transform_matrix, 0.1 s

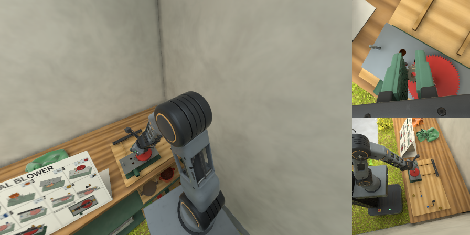R 458 145 151, 46 48 -75, 71 -70 -1, 14. Base. Camera 12 125 737, 64 -37 -67, -50 -87 0
matrix: 0.530 0.713 0.459 0.458 0.531 -0.701 0.475 0.145 0.661 -0.008 -0.751 0.151; gripper: 0.014
base: 0.000 0.000 0.000

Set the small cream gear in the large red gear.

matrix: 0.523 0.723 0.452 0.453 0.536 -0.691 0.484 0.167 0.662 -0.011 -0.749 0.137; gripper: 0.000
